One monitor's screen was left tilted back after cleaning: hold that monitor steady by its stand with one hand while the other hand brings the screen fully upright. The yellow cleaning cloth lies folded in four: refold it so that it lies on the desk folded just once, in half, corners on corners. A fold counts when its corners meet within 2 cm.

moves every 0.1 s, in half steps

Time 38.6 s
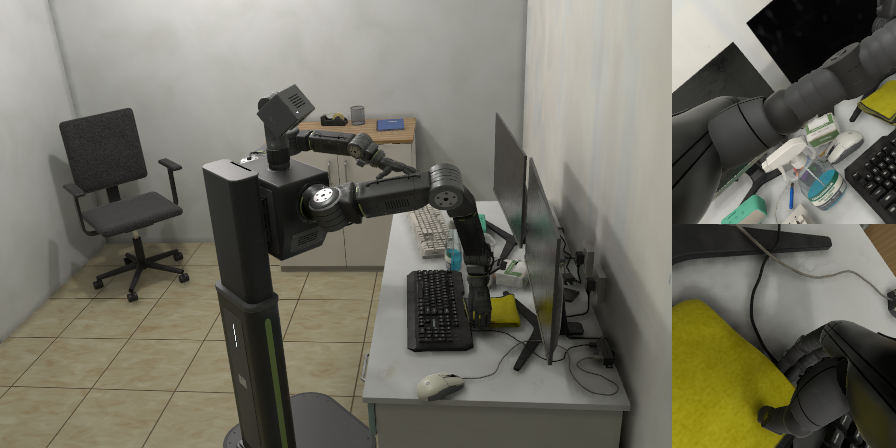C523 R590761666500593535498535407032t513517604i517562605m504561605r490561602l477562591e560648646 L543692763524595481408529525081t602499527i520390593m503385597r485378582l468397571e447659817

Rt500504500i500496500m500496500r500495500l500494500
Rt500503500i500496500m500496500r500495500l500495500
Rt500503500i500496500r500495500l500495500
Rt500504500i500496500m500496500r500495500l500495500
Rt500504500i500496500m500496500r500495500l500496500
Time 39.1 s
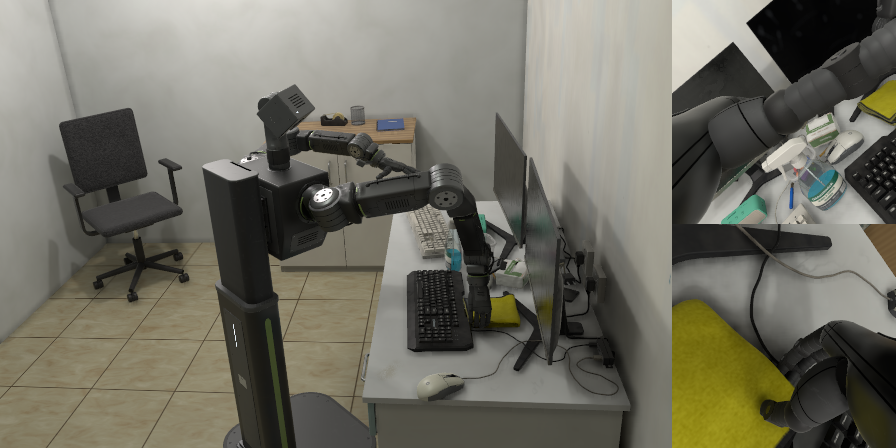C523 R590761666500593535498535407021t513523604i517556605m504556605r490554602l477554591e560648646 L543692763524595481408529525081t602499527i520390593m503385597r485378582l468397571e447659817

Rt500504500i500496500r500495500l500496500
Rt500504500i500496500m500496500r500495500l500496500
Rt500504500i500496500m500496500r500495500l500496500
Rt500504500i500496500r500495500l500496500
Rt500504500i500496500m500496500r500495500l500496500
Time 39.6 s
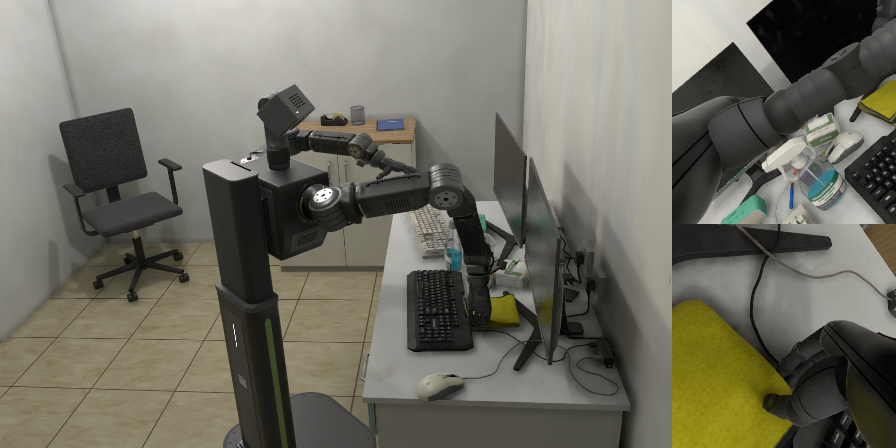C523 R590761666500593535498535407010t513528605i517550605m504550605r490546602l477548591e560648646 L543692763524595481408529525081t602499527i520390593m503385597r485378582l468397571e447659817

Rt500505500i500496500m499496500r500494500l500496500
Rt500505500i500495500m500496500r500494500l500496500
Rt500506500i500495500m500496500r500494499l500496500
Rt500507499i500494500m500495500l500495500
Rt500509499i500493499m500495500
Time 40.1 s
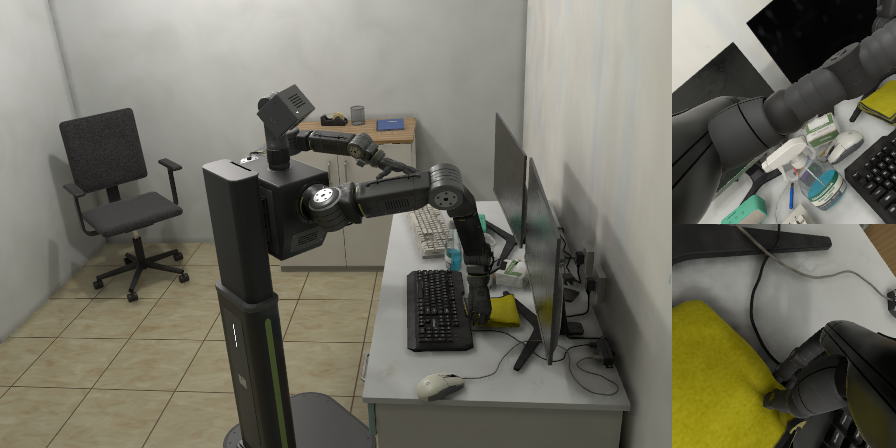C523 R590761666500593535498535407004t513530606i518546607m503546606r490538602l476541592e560648646 L543692763524595481408529525081t602499527i520390593m503385597r485378582l468397571e447659817

Rt500504499i500492498m500494500
Ri500492498m500493499
Rt500515495i499492497m500495497
Rt503533486i498485493m501492495
Rt506546473i497477488m501488492
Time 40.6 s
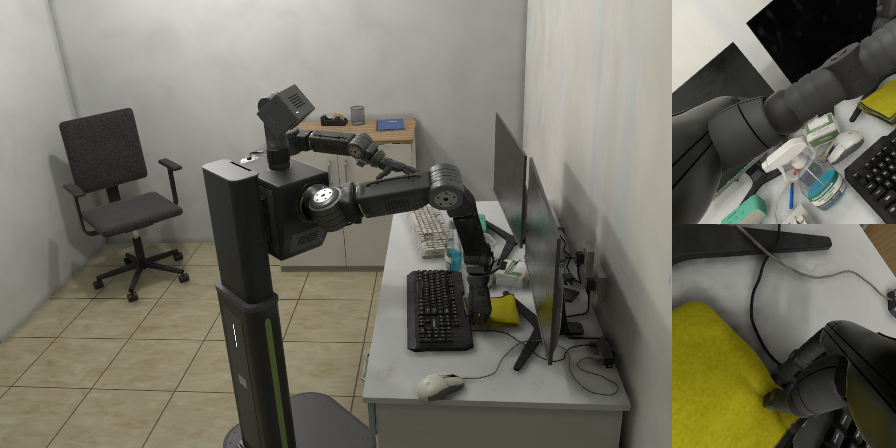C523 R590761666500593536498536407002t513530606i518544606m503544606r490538602l477539591e560648646 L543692763524595481408529525081t602499527i520390593m503385597r485378582l468397571e447659817

Rt507549468i497474485m501486491
hold
Rm499485491
hold
hold
hold
